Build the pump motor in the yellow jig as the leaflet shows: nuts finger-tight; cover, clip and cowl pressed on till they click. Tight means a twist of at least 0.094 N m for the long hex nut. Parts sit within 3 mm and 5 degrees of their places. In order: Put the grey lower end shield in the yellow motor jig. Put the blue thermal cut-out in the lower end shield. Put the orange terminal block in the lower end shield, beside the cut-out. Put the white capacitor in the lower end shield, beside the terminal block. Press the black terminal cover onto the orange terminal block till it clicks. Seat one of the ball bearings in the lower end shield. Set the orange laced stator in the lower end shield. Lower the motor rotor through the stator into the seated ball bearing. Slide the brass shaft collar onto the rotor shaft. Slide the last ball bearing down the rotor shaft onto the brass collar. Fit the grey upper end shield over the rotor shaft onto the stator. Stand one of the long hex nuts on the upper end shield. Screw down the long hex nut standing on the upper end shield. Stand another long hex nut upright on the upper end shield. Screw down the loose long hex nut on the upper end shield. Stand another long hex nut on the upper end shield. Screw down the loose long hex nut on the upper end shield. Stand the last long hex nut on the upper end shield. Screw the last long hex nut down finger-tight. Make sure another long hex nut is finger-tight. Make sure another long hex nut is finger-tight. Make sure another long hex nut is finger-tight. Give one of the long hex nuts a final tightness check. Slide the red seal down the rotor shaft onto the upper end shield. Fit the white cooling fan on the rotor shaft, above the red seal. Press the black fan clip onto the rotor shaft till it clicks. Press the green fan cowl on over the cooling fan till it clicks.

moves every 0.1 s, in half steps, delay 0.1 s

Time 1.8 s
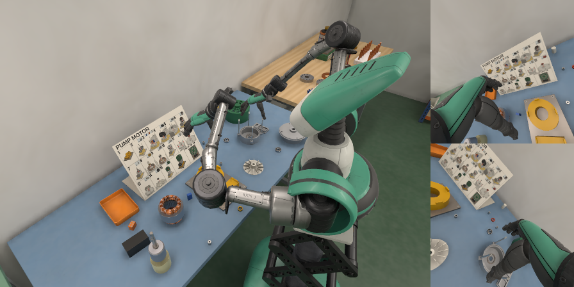C541 R544707537499600499407500537096t515488623i521606624m504606625r487607622l472604602e616596503 L483676467499600500593501463096t515512623i521394624m504394625r487393622l472396602e493655377

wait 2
R502500500504494497500
R504502501510486496500
R505502505515478493500
R507502507523468490500
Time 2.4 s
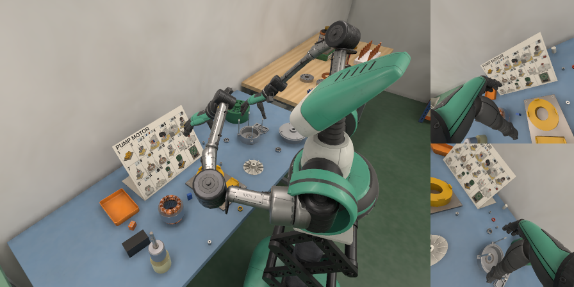C541 R545708538501600504405500531096t515488623i521606624m504606625r487607622l472604602e616596503 L483676467499600500593501463096t515512623i521394624m504394625r487393622l472396602e493655377

R508502509530458487500
R508504511536450484500
R509504517540442481500
R509502521545432480500
